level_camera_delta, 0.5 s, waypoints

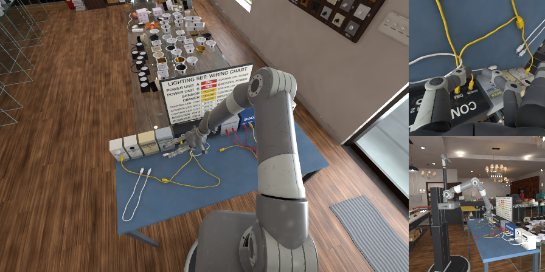R -103 896 552, -49 87 -4, -79 -46 -41, 22, tips 0 -24 176, 30 125 157, 0 22 178, -30 125 156. Base. Head 5 54. Camera 969, 0 81 59, 100 0 0

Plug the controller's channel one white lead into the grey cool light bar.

R384521515520488495500t500500500i500501501m500500500r500500500 B500500500
